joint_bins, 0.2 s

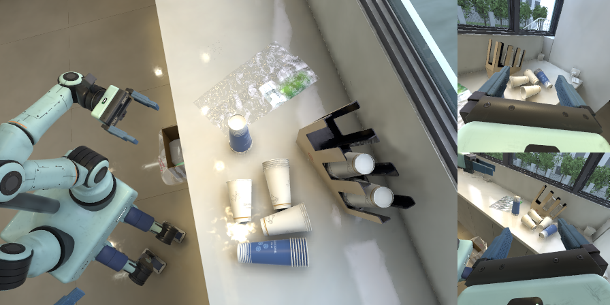R joints -12 -15 -14 122 65 68 39, 266 -70 319, 23 96 -16, 89 -14 43, 94. L joints 94 -46 -16 143 83 101 60, 114 350 345, 99 8 -10, 7 -100 -5, 94. Torso joints 244. Camera 545 213 1009, -27 25 -93, 84 53 -10

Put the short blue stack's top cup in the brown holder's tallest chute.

128 128 128 127 128 128 129 255 128 128 128 127 128 128 129 255 128
